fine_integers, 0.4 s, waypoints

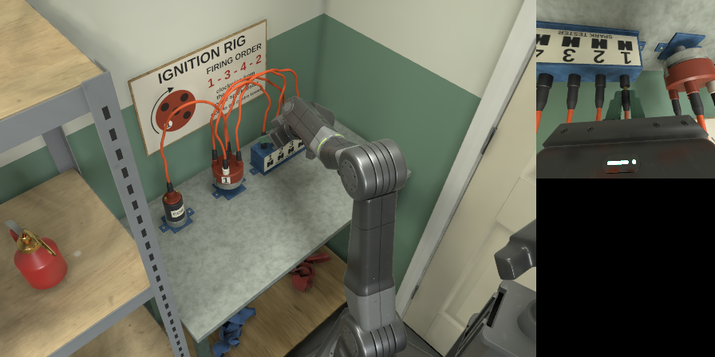R 586 -324 125, 73 -2 -68, 3 100 0, 14. Camera 3 534 1099, 37 -56 -74, -83 -56 1
58623,-32358,12486,364,23217,-125,1377

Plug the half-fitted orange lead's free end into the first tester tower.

58537,-32303,10799,392,23308,-44,0
